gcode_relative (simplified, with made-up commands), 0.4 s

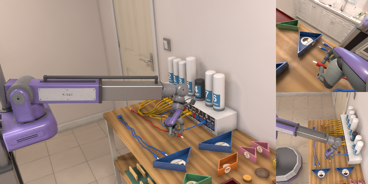R 672 -324 40, 14 -26 -96, -99 -11 -11, 0, tips 18 37 105, 20 58 104, 7 32 69, -8 28 63, -17 31 54. Base. Camera 52 -1288 767, 38 84 -38, 89 -45 -11

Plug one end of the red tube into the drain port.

G91 G1 X23.5 Y32.3 Z30.6 A0.2 B-2.3 C19.7 S0.0
M100 (thumb) 0.2 0.0 1.0
M100 (little) 0.7 0.1 0.9
